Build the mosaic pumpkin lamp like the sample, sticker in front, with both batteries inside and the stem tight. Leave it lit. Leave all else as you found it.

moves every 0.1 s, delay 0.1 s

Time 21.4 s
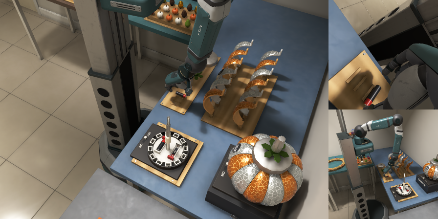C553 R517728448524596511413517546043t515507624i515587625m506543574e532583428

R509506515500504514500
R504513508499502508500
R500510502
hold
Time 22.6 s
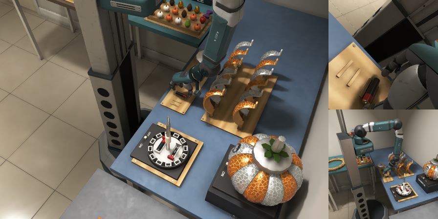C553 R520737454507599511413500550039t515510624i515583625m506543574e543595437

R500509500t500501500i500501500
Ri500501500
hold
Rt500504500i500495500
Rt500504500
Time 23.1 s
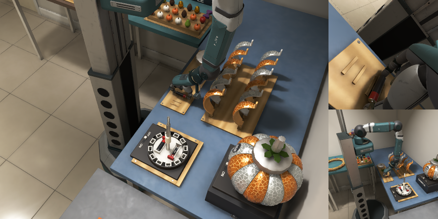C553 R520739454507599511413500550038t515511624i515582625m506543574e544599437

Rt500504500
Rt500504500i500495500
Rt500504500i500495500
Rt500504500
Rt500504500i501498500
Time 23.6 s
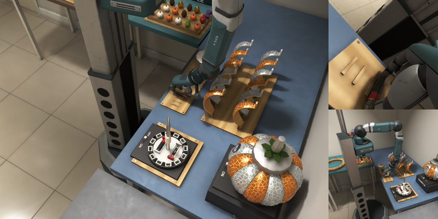C553 R520739454507599511413500550031t515515625i514579625m506543574e544599437

Rt500503500i501496500
Rt501507499i502492499m500500498
Rt501510498i502488498m500500497
Rm500500497
Rt501510499i501488499m500500497
Rm500500497
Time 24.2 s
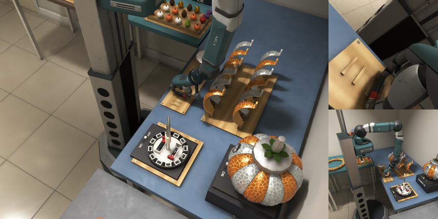C553 R520739454507599511413500550029t515516624i515577625m506543571e544599437

Rm500500497
Rm500500497
R501499500
R500489499502498498500m500500497
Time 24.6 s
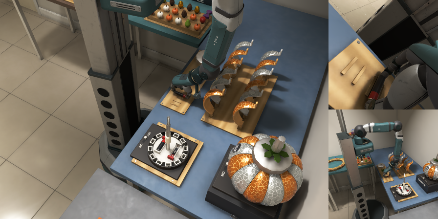C553 R520739454506599511413500550029t515516624i515577626m506544568e544599437

R499477497505495496500
R497472492511488491500m500500497
R496473487516481484500
R495483482517478480500
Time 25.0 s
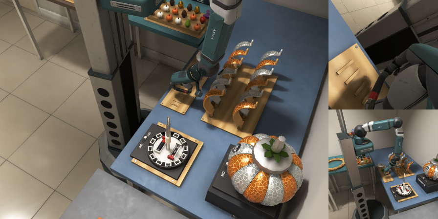C553 R519730452515596524408505538029t515516624i515576626m506544565e540590434

R495493479516476478500t501511498m500501499
R497497478514475476500
R497497479513473476500
R497498480512471476500
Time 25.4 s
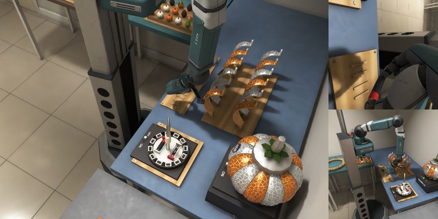C553 R518725444531578554406533507030t515516624i515577626m506544563e526585423

R498498479510469476500
R499498479509467476500
R500497480508466476500
R500497480507464477500
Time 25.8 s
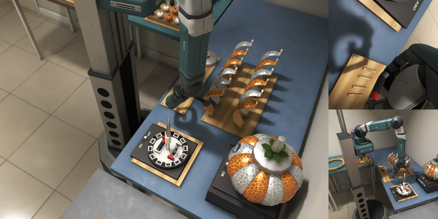C553 R517724436524557579429565474030t515516624i515577626m506545563e517585417

R500496480506462477500
R501496481506460477500
R501495482506459478500
R500495483506459479500
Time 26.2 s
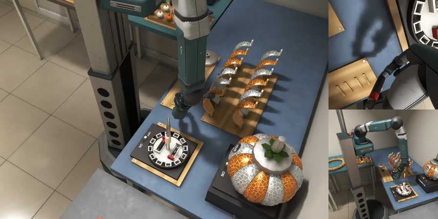C553 R516721427491546588479586453030t515516624i515577626m506545563e513586415

R500495483505458479500
R500494484505457480500
R500493485505458481500
R500495488504465485500
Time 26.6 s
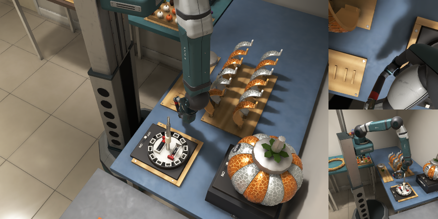C553 R514719419452548573535587465030t515516624i515577626m506545563e514586416

R499496492503475489500
R499498496501486494500
hold
hold
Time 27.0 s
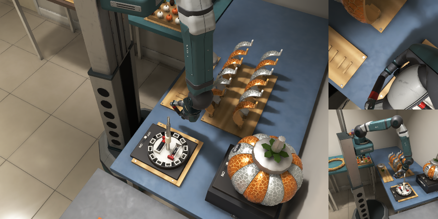C553 R513718416438554557555582482030t515516624i515577626m506545563e514584416

B501500499
B510500496
B525500489
B539499477
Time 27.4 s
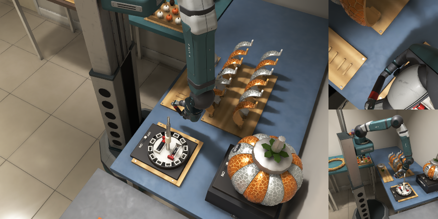C553 R516718415438554556555581482030t515516624i515577626m506545563e516584416

B546498470
B545498472
B536498478
B519498485
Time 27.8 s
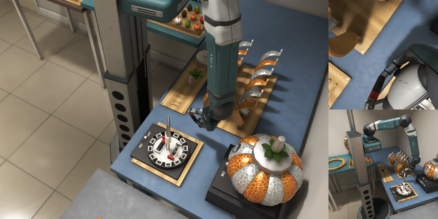C553 R530718405441554560553582479030t515516624i515577626m506545563e530584407

hold
hold
hold
hold
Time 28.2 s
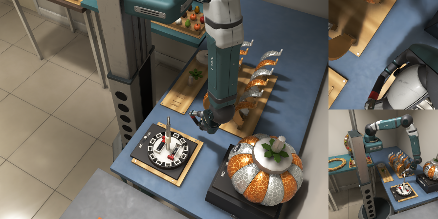C553 R530718404443554561553582478030t515516624i515577626m506545563e531584404

hold
hold
hold
hold
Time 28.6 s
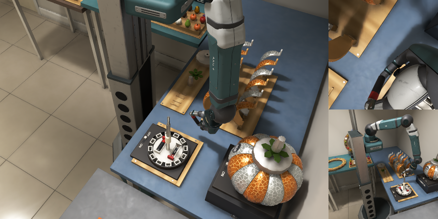C553 R531718404442554561553582478030t515516624i515577626m506545563e532584404

hold
R497496489502489495500 B500500500
R492492477503478490500
R488489469505470487500
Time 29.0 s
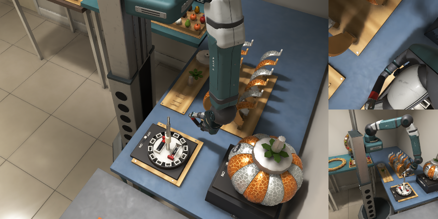C553 R530717400438556555559579486030t515516624i515577626m506545563e531584404

R486489464507465485500
R484493464511464485500
R481499466516466485500
R480506469520470486500
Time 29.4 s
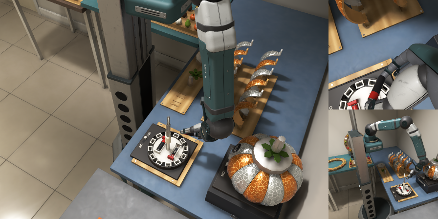C553 R522714384431566529572562530030t515516624i515577626m506545563e525586402

R481511474523475486500
R485512481521481488500
R489511487518486490500
R492510490516488490500
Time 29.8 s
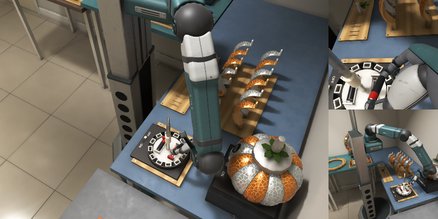C553 R513718373435571528565532569030t515516624i515577626m506545563e518608398

R499509500515487490500
R509508514513485490500
R510509520509488492500
R502511517505495496500
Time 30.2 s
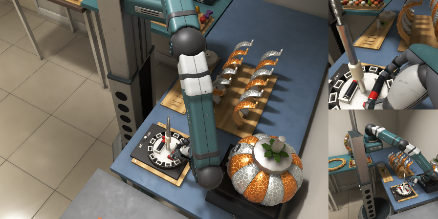C553 R514722375441575531552505585030t515516624i515577626m506545563e517629402

R496509510
R496504503
hold
hold
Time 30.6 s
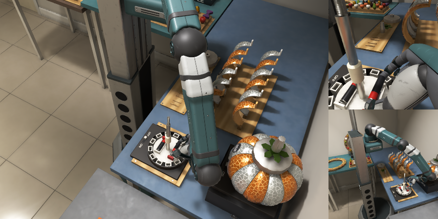C553 R513725379442575532550502587030t515516624i515577626m506545563e517629402

R500501501
R497507501499500499500
R494512502499500498500
R495512501499500498500
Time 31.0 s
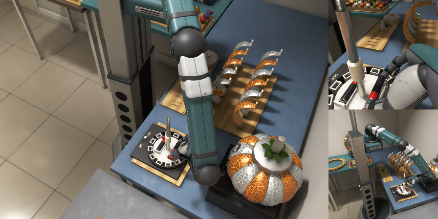C553 R512727379443576531550502586030t515516624i515577626m506545563e517630402

R498510500t501508500i501492499
Rt500503500i500497500
R500502501t500499500i500501500
Rt500497500i500503500
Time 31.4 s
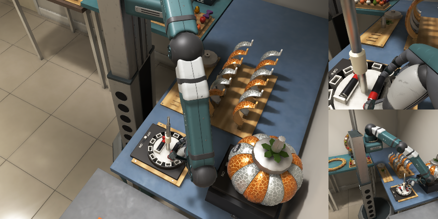C553 R511730379444577531550502586031t515515624i515577626m506545563e516634403

Rt500495500i500505500
Rt500491500i500511500m500499505
Rt500493500i500512500m500500506
Rt500496500i500513499m500500506
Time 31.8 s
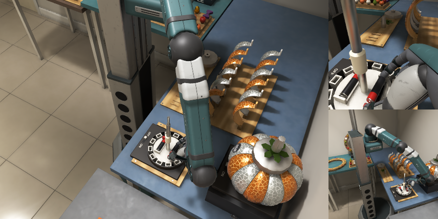C553 R511730379444577531550502586038t515509624i515579626m506544566e516634403

Ri500514499m500500506
Rt500501500i499515499m500499505
Ri500501500
Ri500495500m500500502
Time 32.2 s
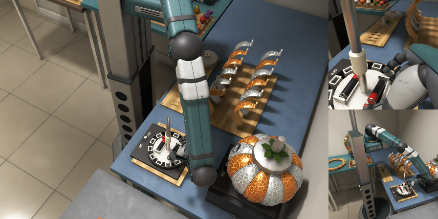C553 R511731380444577531550502586047t515507624i515593625m506543573e516634403

hold
Ri500496500
hold
R500498499499500499500
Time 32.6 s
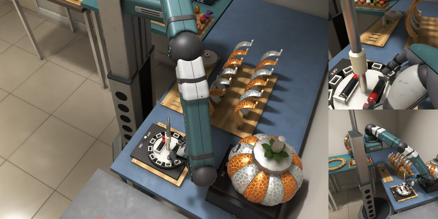C553 R511731380444577531550502586043t515507624i515587625m506544574e516633403

R498492496494499497500
R495485495488498494500
R492484493481497491500
R490487492477496490500
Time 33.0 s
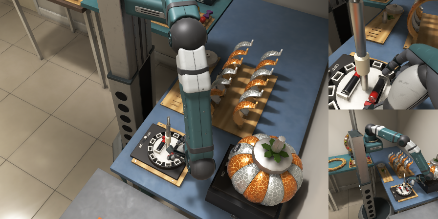C553 R510727377449584519549510587043t515507624i515586625m506544574e516619399

R489489492476496491500
R490491493475495492500
R490493493476494493500
R491496493479495495500
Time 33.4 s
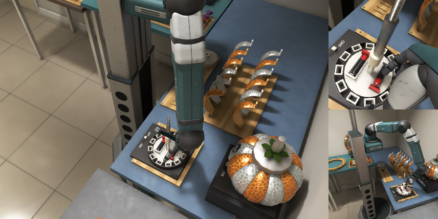C553 R506723372460590482546536581043t515507624i515586625m506544574e512591398

R495503496487497497500
R499508499
R501509500
R501508500
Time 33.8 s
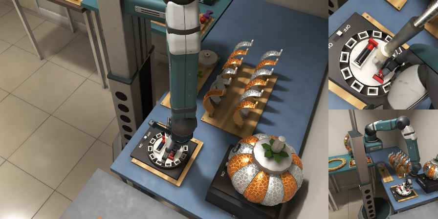C553 R505724370464587467544547577043t515507624i515586625m506544574e510584399

R500509500
R500509499
R500506499
Ri499503501
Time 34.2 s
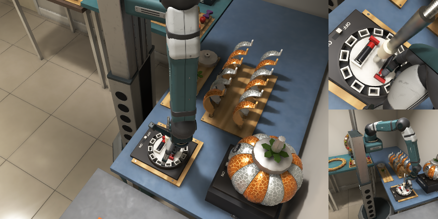C553 R504727370464587467544547577042t515507624i515584625m506544574e510587398

hold
R501503500i500504501
R503502500t500504500i500499500
R508493502501499500500t500503500i501497500
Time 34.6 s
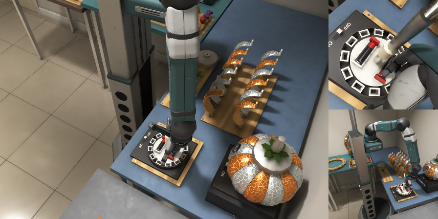C553 R504726370464587467544547577041t515507624i515584626m506544574e510587398

R515482505502497500500t500507500i500494499m500500497
R527474510504494501500t501509500i501490499
R538473516506490501500i500493499m500500497
R540474522507486501500t500507500i500492500m500500502
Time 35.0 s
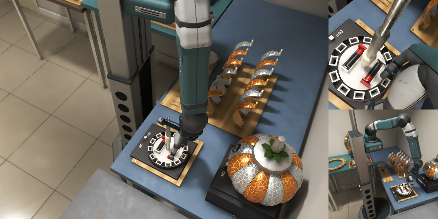C553 R513718373466589469538543582030t516515624i515576625m506544572e515581400

R536475529508483501500t499510500i499490500m500500503
R530477537509479499500t499510500i500490501
R525479542510476498500t500511500i500496500
R523479544510474498500t500504500i500495500
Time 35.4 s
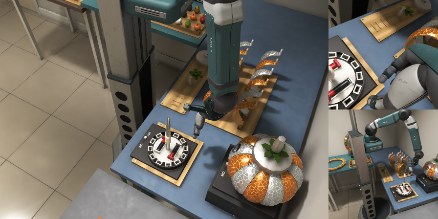C553 R529707388475592471512533594014t515526625i515566626m506543574e528571408

R522480543510474498500t500504500
R523481543510474498500t500501499i500495499
R524482543510474499500t500502500i500499500
R526483542509474499500
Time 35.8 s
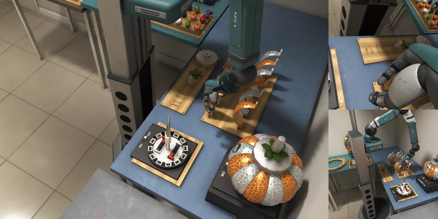C553 R541699408488597477474519595007t515530624i515561625m506544574e540561418

R528484541507474499500
R529485541506474499500
R530485540505475499500
R528487536505477500500
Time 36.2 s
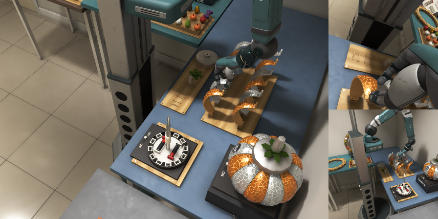C553 R555692427497599484439511578007t515531625i515563626m506544574e552555433

R525491531504480500500
R517502519503487500500
R507511507502494500500
R501509501501498499500
